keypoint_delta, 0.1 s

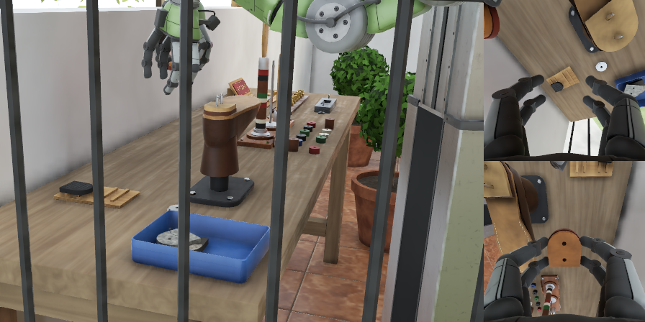R -127 148 1261, 0 100 0, -96 0 27, 46, tips 18 -31 146, 18 31 146, -18 32 146, -18 -32 146. L -142 160 1104, -23 96 13, 59 24 -77, 64, tips 19 40 147, 18 -40 147, -18 -40 147, -18 40 147. Base. Camera 1195, 1 28 96, 100 -4 0

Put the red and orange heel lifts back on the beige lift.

R501500499487499505515499497t500509498i500487497m500486497r500513497 L458506494469497491507498513t500500500i500500500m500500500r500500500
